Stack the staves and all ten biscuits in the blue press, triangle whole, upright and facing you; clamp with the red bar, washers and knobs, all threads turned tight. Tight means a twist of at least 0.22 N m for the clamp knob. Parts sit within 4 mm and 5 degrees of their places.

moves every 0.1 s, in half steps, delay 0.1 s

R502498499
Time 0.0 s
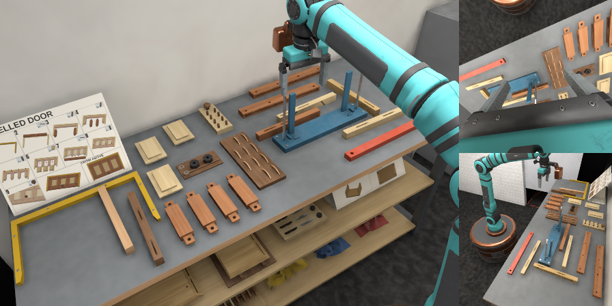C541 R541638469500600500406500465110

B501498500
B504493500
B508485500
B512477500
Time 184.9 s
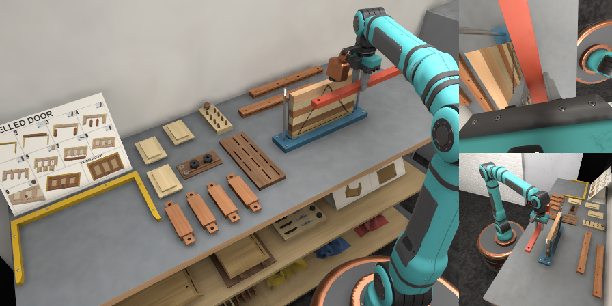C541 R598675528500600500548499413032

R390396542501502502500
R391418541
R401450538
R422486528500500500500
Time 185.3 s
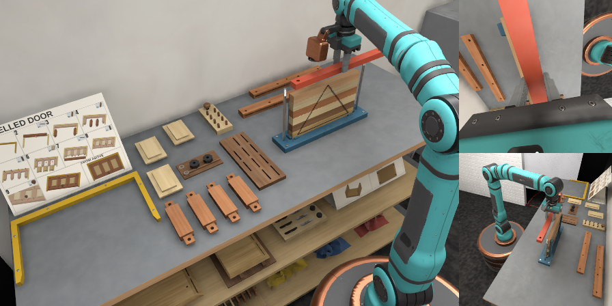C541 R581660535500600500548500412032

R452512517
R477520506
hold
hold
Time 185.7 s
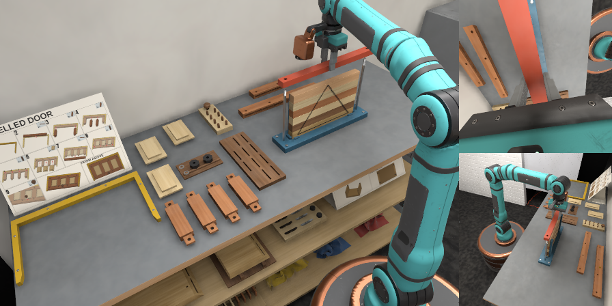C541 R573661538500600500548500412032

hold
hold
R500504500
R500512500
R500516500
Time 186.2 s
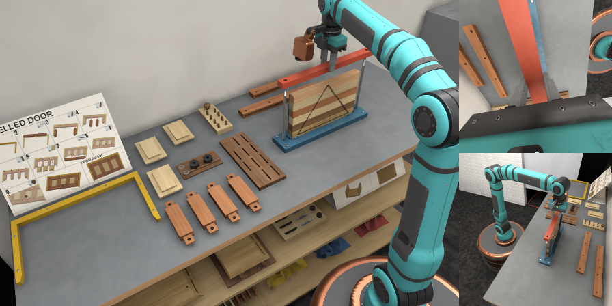C541 R573662538500600500548500412032

R500514500
R500512497
R500512497
R500510497
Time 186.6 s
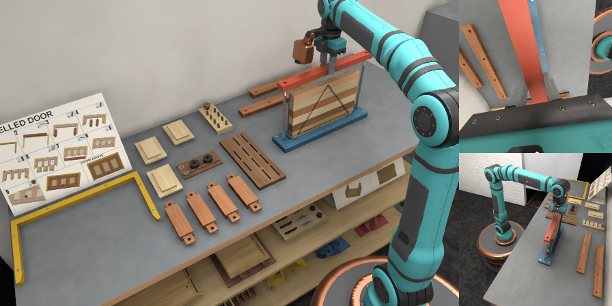C541 R573665539500600500548500412032

hold
hold
hold
hold
R500508497
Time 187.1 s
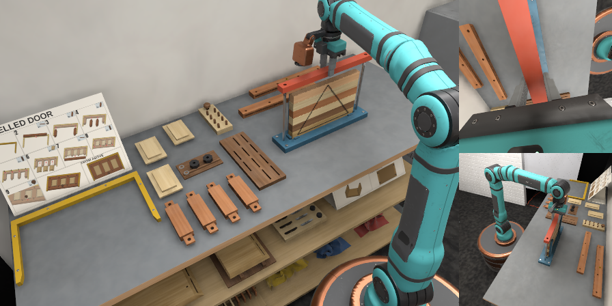C541 R573666539500600500548500412032

R500522497
R500532497
R502536499
R500532497
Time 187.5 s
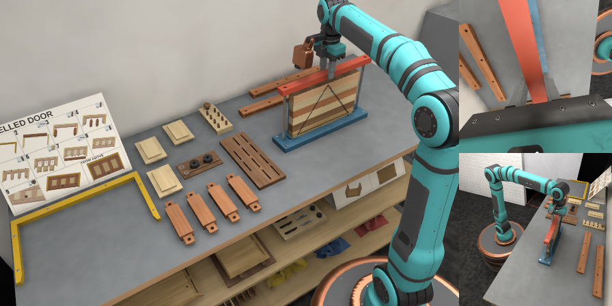C541 R573670538500600500548500412032

R502524499
R500514497
hold
hold
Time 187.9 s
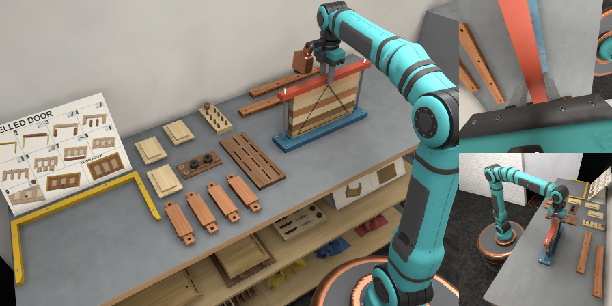C541 R573674539500600500548500412032

hold
R499500498500500500515
hold
hold
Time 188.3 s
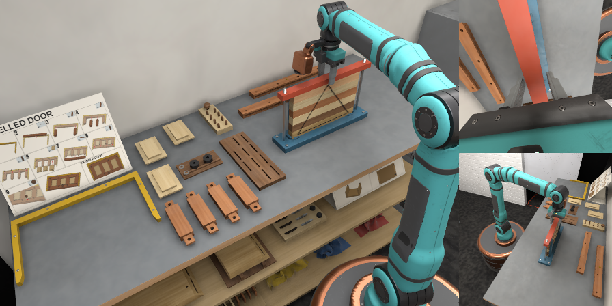C541 R573674538500600500548500412047

hold
R502494499
R502476499
R500452497
R495414494
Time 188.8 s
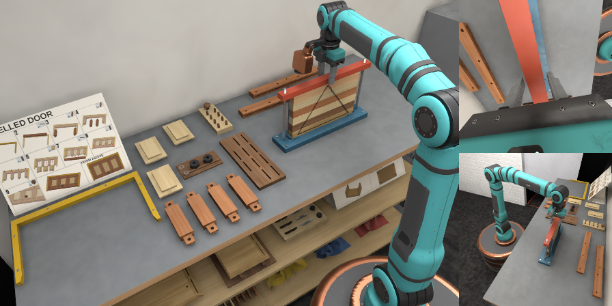C541 R573673539500600500548500412047

R481390490
R444396473
R401424455
R367456439500498500500
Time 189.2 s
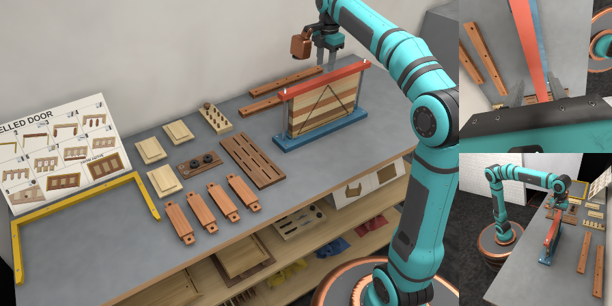C541 R569658537500600500548500412047

R349476433
R343492430
R343504430
R343518430
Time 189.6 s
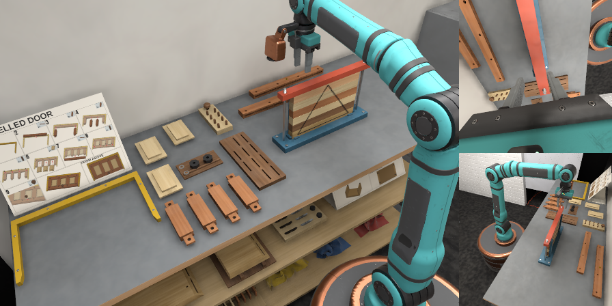C541 R546654527501600500548500412047

R345530431
R347542432
R350552432498498501500
R353562432
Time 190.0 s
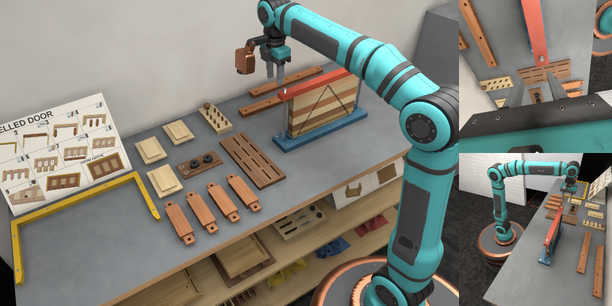C541 R523659517501600500548500412047

R356572435
R360580437500498503500
R364586439
R367592439
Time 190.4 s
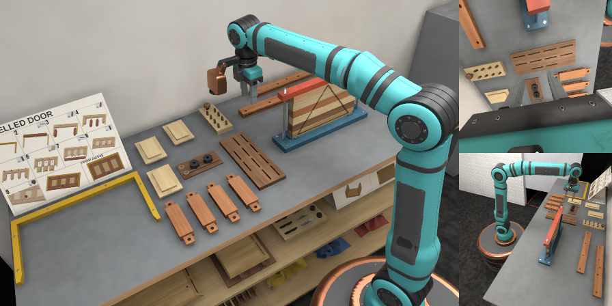C541 R500670507501600500549500413047

R368594441501498502479
R371596441
R371598441
R372598443498498501500
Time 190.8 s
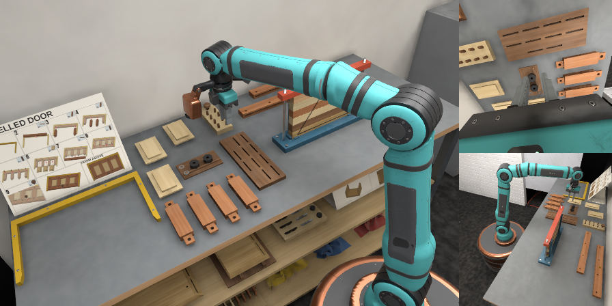C541 R479685498501600501550500413026

R372600443
R375602443498498501500
R377604446
R387602448
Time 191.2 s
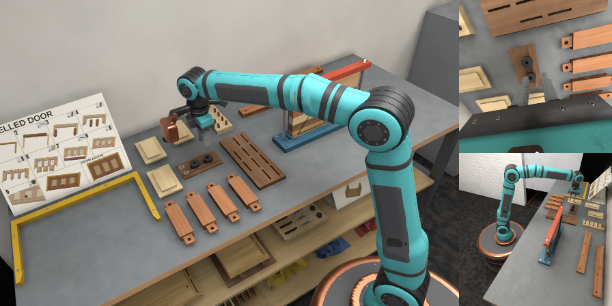C541 R460700489501600500551500414026

R401600455500498503500
R425586466
R451570476
R476542486
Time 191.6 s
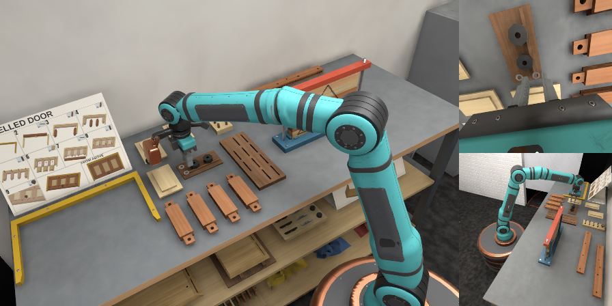C541 R444715483501600500551500414026

R489522493
hold
hold
hold
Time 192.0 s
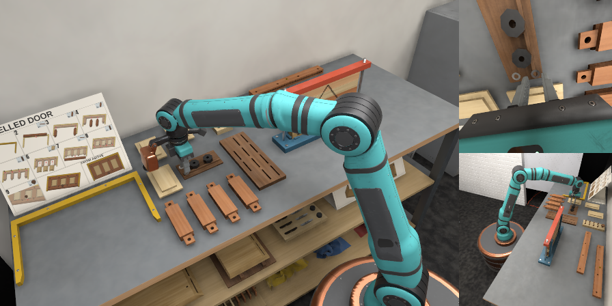C541 R442720482500600500551500414026

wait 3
R504496499
hold
hold
R503506500
R503516500
R503524500
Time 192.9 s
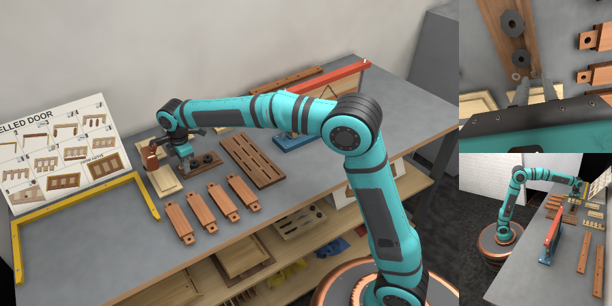C541 R442720482500600500551500414026

R503526500
R504520499
R504516499
hold
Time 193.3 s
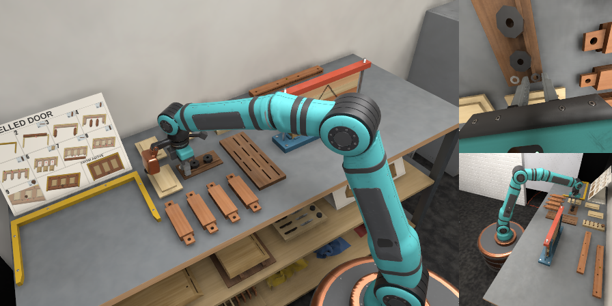C541 R442724482500600500551500414026

hold
hold
R502496499500500500496
hold
